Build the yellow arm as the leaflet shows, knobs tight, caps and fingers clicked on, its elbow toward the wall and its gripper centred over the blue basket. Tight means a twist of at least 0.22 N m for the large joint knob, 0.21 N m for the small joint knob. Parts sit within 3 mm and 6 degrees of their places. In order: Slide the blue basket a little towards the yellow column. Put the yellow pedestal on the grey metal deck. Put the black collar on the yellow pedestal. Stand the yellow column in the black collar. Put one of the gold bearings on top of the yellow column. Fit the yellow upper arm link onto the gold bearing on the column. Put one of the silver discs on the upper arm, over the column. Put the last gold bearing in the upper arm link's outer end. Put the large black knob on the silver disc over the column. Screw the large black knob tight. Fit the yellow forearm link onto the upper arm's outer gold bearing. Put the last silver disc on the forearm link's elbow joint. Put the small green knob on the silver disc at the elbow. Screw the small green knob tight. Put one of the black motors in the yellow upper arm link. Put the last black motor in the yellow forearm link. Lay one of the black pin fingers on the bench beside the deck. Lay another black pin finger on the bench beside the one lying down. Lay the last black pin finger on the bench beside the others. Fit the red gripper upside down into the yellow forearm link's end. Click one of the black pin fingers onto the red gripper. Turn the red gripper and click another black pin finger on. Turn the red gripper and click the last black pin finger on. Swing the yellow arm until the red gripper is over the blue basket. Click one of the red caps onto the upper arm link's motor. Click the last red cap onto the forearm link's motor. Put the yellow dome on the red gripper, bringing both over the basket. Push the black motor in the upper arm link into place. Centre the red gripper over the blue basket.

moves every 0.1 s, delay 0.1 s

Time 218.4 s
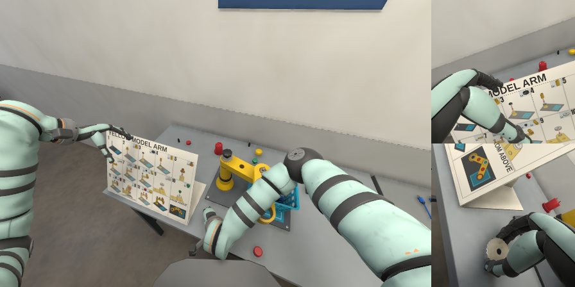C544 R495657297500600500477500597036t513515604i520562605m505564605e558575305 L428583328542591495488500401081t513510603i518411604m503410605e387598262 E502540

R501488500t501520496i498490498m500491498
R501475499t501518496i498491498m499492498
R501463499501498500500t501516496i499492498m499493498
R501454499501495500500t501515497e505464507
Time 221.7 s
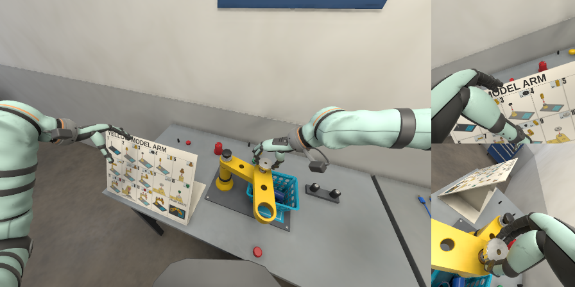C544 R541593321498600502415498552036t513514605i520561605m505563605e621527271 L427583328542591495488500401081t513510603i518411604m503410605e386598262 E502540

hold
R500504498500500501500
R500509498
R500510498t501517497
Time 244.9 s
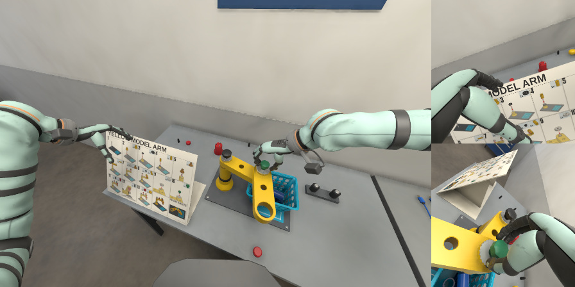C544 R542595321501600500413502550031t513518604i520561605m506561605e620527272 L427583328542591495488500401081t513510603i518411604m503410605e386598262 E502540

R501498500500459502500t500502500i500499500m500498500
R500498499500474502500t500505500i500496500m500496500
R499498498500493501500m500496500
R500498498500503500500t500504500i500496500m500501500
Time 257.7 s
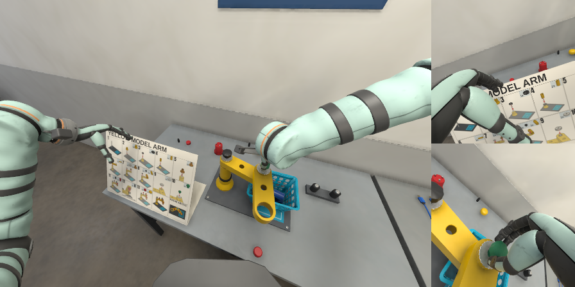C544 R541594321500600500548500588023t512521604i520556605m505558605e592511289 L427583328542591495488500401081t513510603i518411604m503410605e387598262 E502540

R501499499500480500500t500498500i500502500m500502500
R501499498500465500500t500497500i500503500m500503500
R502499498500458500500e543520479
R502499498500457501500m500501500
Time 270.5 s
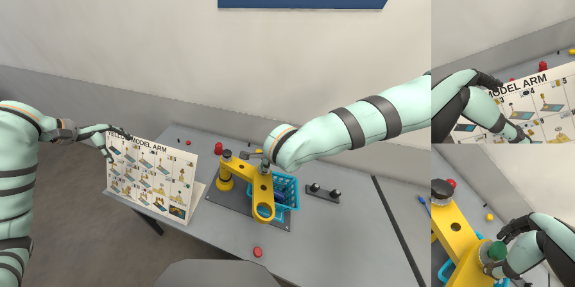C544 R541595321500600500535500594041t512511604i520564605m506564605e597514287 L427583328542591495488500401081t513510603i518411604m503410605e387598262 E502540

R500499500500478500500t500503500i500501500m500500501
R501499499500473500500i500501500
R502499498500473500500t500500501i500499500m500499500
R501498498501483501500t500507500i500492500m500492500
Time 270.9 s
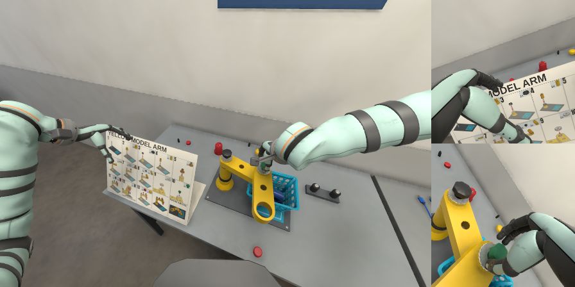C544 R541595322501600499503501600035t513516604i520563605m506564606e605518284 L427583328542591495488500401081t513510603i518411604m503410605e386598262 E502540

R500498499t500507500i500493501m500493500
Rt500509498i500497500m500496499
Rt502519495i499494498m499493497
Rt503528489i499489495m499488494
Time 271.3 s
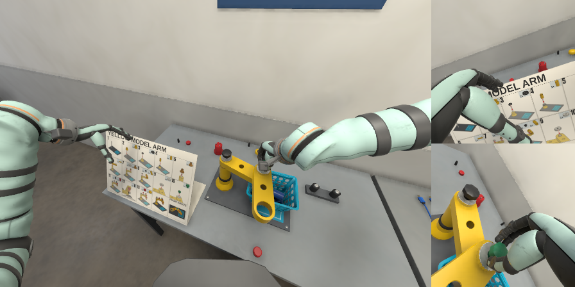C544 R540595322500600500493500600023t512521604i520556605m506558605e609520282 L427583328542591495488500401081t513510603i518411604m503410605e386598262 E502540

R501499500500501500500t504528488i499489496m499486494
Rt504528488m500485494
R500498499500502500500t504530486i498488496m500482492
R500498499500509500500
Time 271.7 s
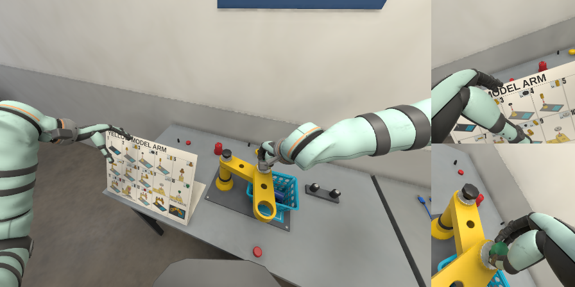C544 R541595322500600500494500600019t513524604i520554604m505558605e609521282 L427583328542591495488500401081t513510603i518411604m503410605e386598262 E502540

R500498500500516500500
R500498500500519500500
R500498499500521500500
R501498499500521500500t509531486m498481492
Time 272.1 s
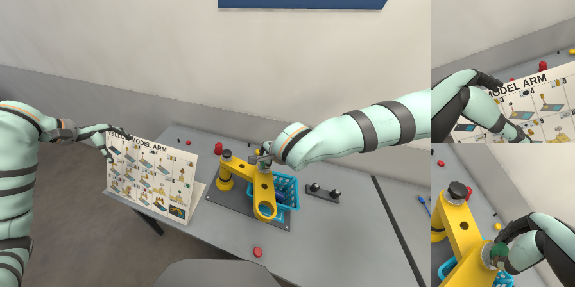C544 R541595322500600500518500598018t508524603i520552604m507558605e604518285 L427583328542591495488500401081t513510603i518411604m503410605e387598262 E502540

R502498499500519499500
R502498498500506499500
R503498498500491500500t510525491i499493498m497483494
R504498498500490501500t504510497i500498499m499493498
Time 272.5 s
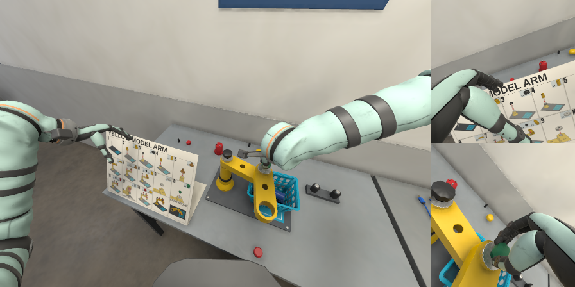C544 R541595322501600500533500594017t507525603i520550603m507559605e598515288 L428583328542591495488500401081t513510603i518411604m503410605e387598262 E502540

R503498498500495500500t499500500i500501500m501500500
R502499498500497500500t498499500i499501500m501501500
R501499498500497500500t499498500i499501500m500501500
Ri500502500m500502500
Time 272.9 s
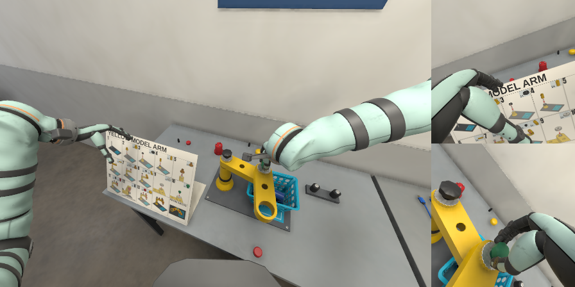C544 R541595322500600500525500597022t507522604i520553604m508561606e601516287 L427583328542591495488500401081t513510603i518411604m503410605e387598262 E502540

R502498499500498500500t500494499i500505500m500504499
Rt503491500i500511500m499507499
Rt504493501i500511501m498504500
Rt504496501i500506501m498501500
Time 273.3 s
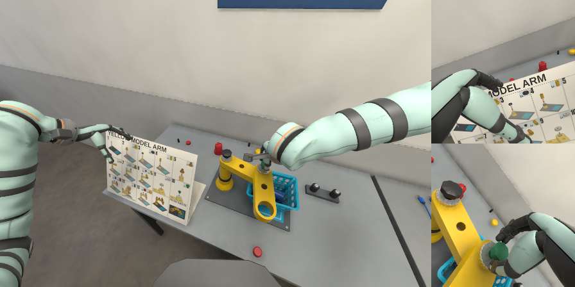C544 R541594322500600500522500597035t509516604i520561604m507566605e601517287 L427583328542591495488500401081t513510603i518411604m503410605e386598262 E502540

Ri500501501m499498501
R501498498t502498500i500502500m499500500
R502486499t501498500i500502500m500501500
R505472500500499500500
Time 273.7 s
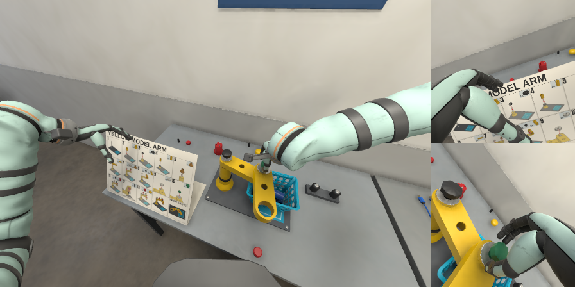C544 R541594322500600500522500597040t512513604i520566605m505566605e601517286 L427583328542591495488500401081t513510603i518411604m503410605e387598262 E502540

R518473504500497500500t500497500i500502500m500503500
R534481509500495500500t500498500m500502500
R545497513500492500500
R548512514500490500500
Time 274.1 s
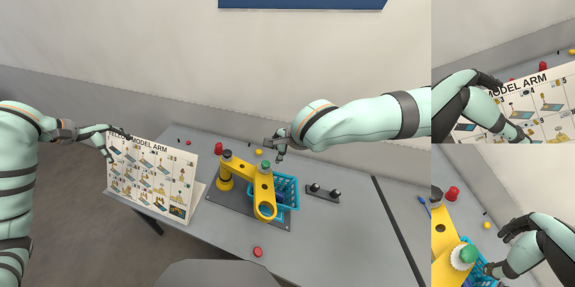C544 R551584325500600500516500599045t512510604i520568605m506568605e611515277 L427583328542591495488500401081t513510603i518411604m503410605e387598262 E502540

R548520513500489500500
R547522512500487500500
R546523509501486500500
R546523505501486500500e515511473
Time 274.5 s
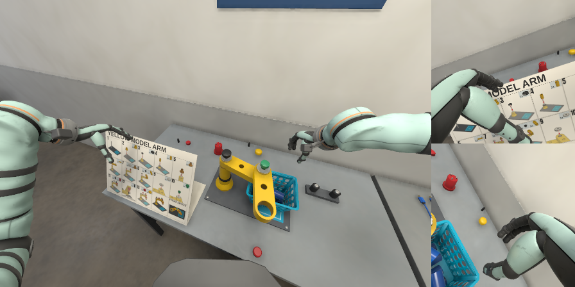C544 R572594331500600499498501600045t512510604i520568605m506568605e625526262 L427583328542591495488500401081t513510603i518411604m503410605e386598262 E502540

R547523502500486500500
R546524499500486500500
R545527498501486500500
R542530497500487500500
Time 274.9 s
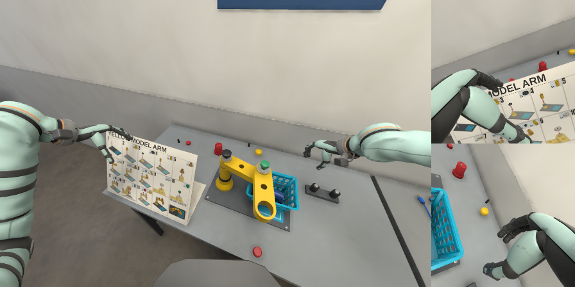C544 R592606332500600499477501597045t512510604i520568605m506568605e630530252 L427583328542591495488500401081t513510603i518411604m503410605e386598262 E502540

R538534497500488500500
R533538498501488500500
R526543498501489499500
R519546498501490499500
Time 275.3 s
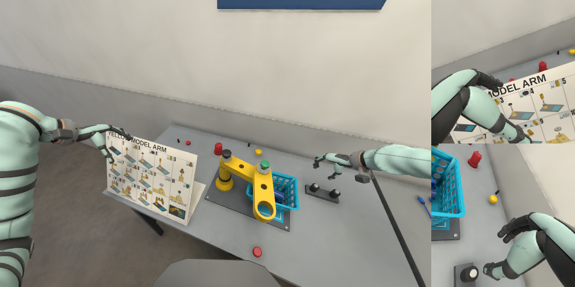C544 R608622331499600499459501591046t512510604i520568605m506568605e632536251 L427583328542591495488500401081t513510603i518411604m503410605e386598262 E502540

R511539498501493499500
R505529498
R501515499
hold
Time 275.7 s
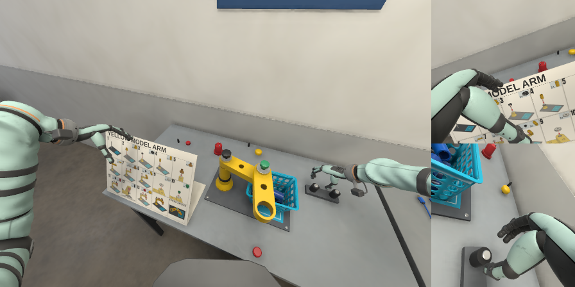C544 R613637331500600499452500588046t512510604i520568605m506568605e632547256 L427583328542591495488500401081t513510603i518411604m503410605e386598262 E502540

hold
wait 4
R499498499
hold
R499498499
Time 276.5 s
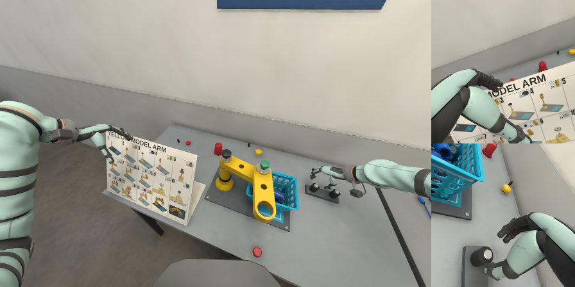C544 R613639331500600500452500588046t512510604i520568605m506568605e632548256 L427583328542591495488500401081t513510603i518411604m503410605e386598262 E502540

hold
hold
R500506499
R500515499t500503500i500497500m500497500
R500517500t501505500i500498500m500498500
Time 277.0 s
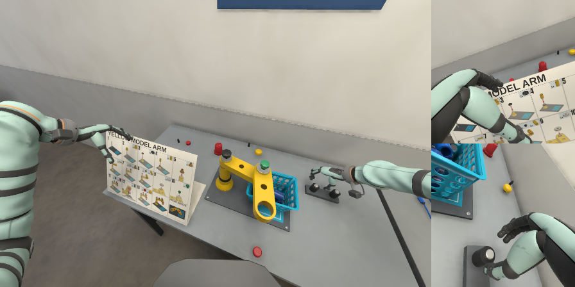C544 R613640331500600500452500588046t512510604i520568605m506568605e632549257 L427583328542591495488500401081t513510603i518411604m503410605e386598262 E502540

R500517500t501514499i499494500m500494499
R500515499t500503500i500498500m500498500
R499512498t500498500
R500506498500500500500i500501500
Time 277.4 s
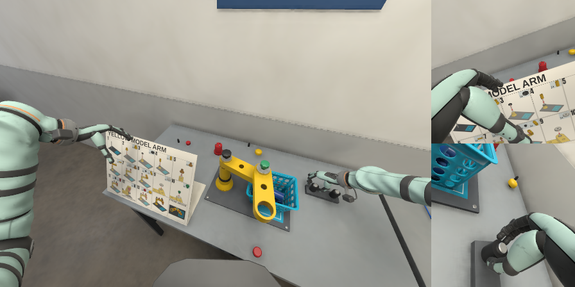C544 R613649331500600499452500588033t513518604i520564605m505564605e632555258 L427583328542591495488500401081t513510603i518411604m503410605e386598262 E502540

Ri500501500m500501500
Rt500498500
Rt500503500i500497500m500497500
Rt500505500i500492500m500491500
Ri500495500m500493500
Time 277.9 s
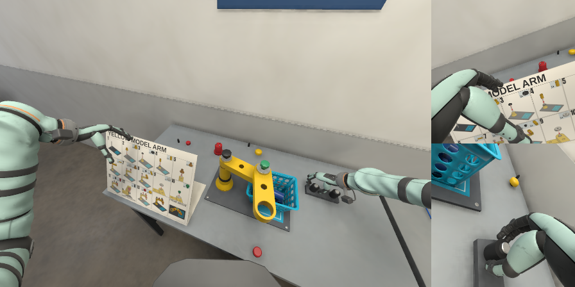C544 R613650331500600499452500588035t513515604i520563605m505563605e632557258 L427583328542591495488500401081t513510603i518411604m503410605e386598262 E502540

Rt500504500i500495500m500495500
Rt500504500i500496500m500496500
Rt500504499i500498499m500497499
Rt501516496i499494498m499492497
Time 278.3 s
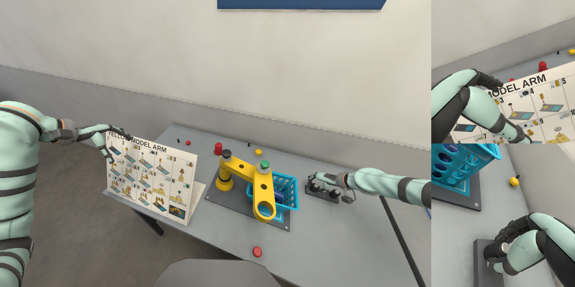C544 R613650331500600499452500588026t513519605i520557605m506557606e632557258 L427583328542591495488500401081t513510603i518411604m503410605e386598262 E502540

Rt502526491i498489496m499488494
R499496499t503529489i498487496m499486494
R499486499t503529488i498485495m500484493
R499475500t502529488
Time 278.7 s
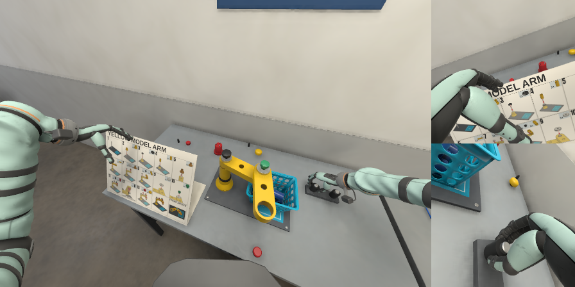C544 R612649331500600499452501588022t513522604i519556605m504556605e631556258 L427583328542591495488500401081t513510603i518411604m503410605e386598262 E502540

R498465501500499500500t502529488e501475496
R495459501500497500500t502528489e500474495 Le500500501
R488455504500494500500t501526490i499486496m499485494e499476495
R480454507500491500500t501524492i499488497m499486495
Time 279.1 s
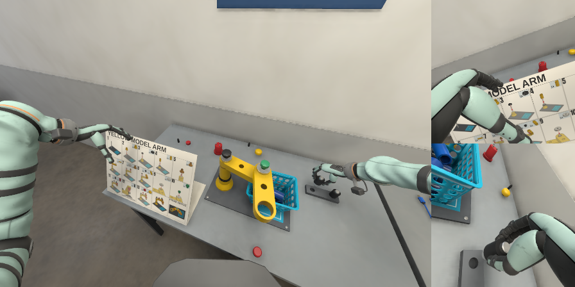C544 R611633332500600500449500586022t513522604i519556605m506556605e632546256 L427583328542591495488500401081t513510603i518411604m503410605e386598262 E502540

R472458511500488500500t501522492i499489497m499487495
R466462514500486501500t501520493i498490497m500488495
R462467515500485501500t501519495i498491498m500489496
R459472516500484500500t500517495i499492498m500490496
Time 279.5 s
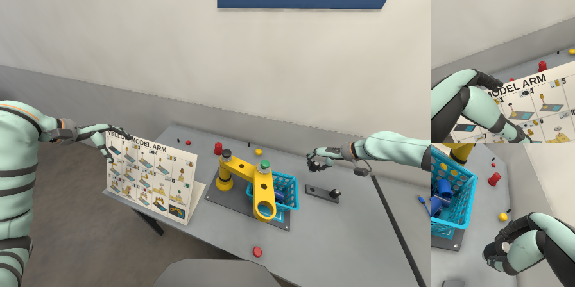C544 R600618336500600500436500577022t513521604i520556605m505556605e631540257 L427583328542591495488500401081t513510603i518411604m503410605e386598262 E502540

R457475515500484500500t500517495
R456476513500483500500t500516496i499493498m500491497e486496527
R455477509501483500500
R453477505501483500500t501517495
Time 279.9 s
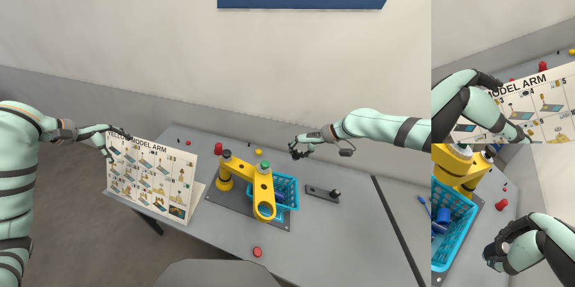C544 R579606344500600500417500556023t512520604i520556605m505556605e626539267 L427583328542591495488500401081t513510603i518411604m503410605e386598262 E502540

R453477500500483501500
R454477496500483501500t501518495m499490496
R455477491500484500500t502519494i499492497e484492518
R455477486500484500500t502520494i499491498m500489496e483489517
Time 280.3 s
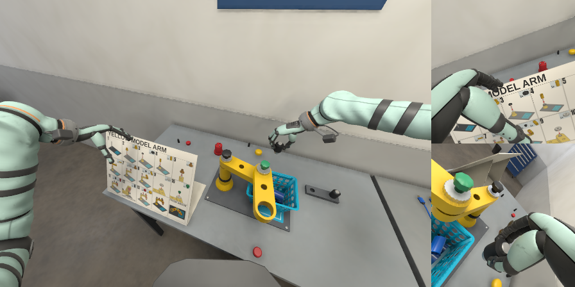C544 R558596344500600501406500533023t512521604i520556605m505557605e620537277 L427583328542591495488500401081t513510603i518411604m503410605e386598262 E502540

R456479483500485501500
R456481482500486501500t502522493i498490497m500488495
R455488481501488500500t502521493
R457497481500490500500t501520494i499491497m499489496
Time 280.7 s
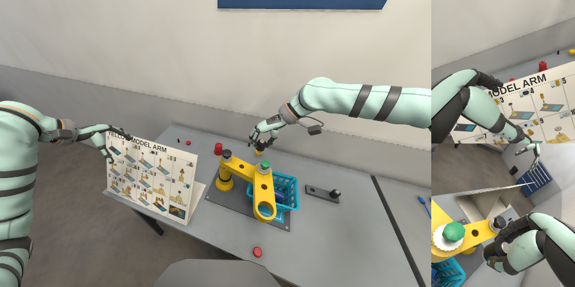C544 R538588337500600501401500511022t513521604i520555605m506556605e613533284 L427583328542591495488500401081t513510603i518411604m503410605e386598262 E502540

R468511485500493501500t501519494
R481523491i499492498e490509511
R493525496500499501500m500490496e494510508
R499522497
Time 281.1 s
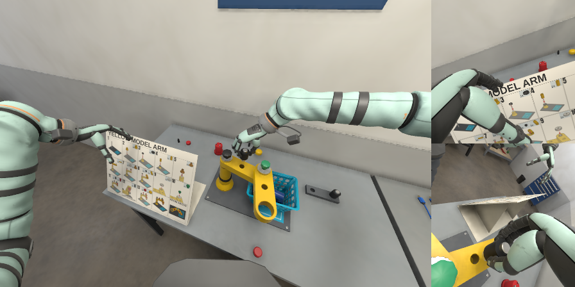C544 R526595332500600501400500502022t513521604i520555605m505556605e607534290 L427583328542591495488500401081t513510603i518411604m503410605e387598262 E502540

R502513498t501518495
Rt501517495
Ri499492498
hold
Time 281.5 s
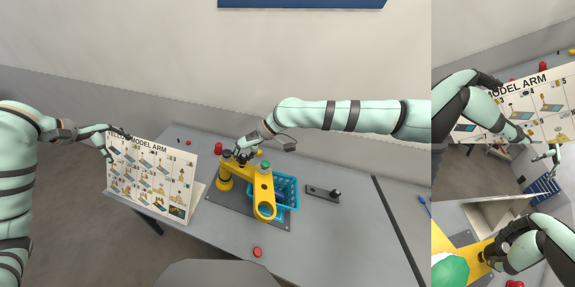C544 R526600332499600501400499502023t513521604i520556605m505556605e606537291 L427583328542591495488500401081t513510603i518411604m503410605e386598262 E502540

Rm499491496
hold
hold
R502499499
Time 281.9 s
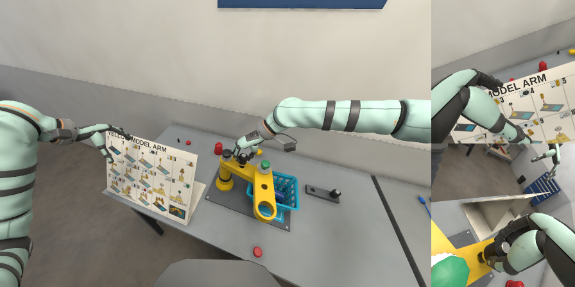C544 R526600332499600501400499502023t513521604i520556605m505556605e606537291 L427583328542591495488500401081t513510603i518411604m503410605e386598262 E502540

hold
hold
hold
R501503498499500501500t502518494i498492497m500490496
R501507497498500501500
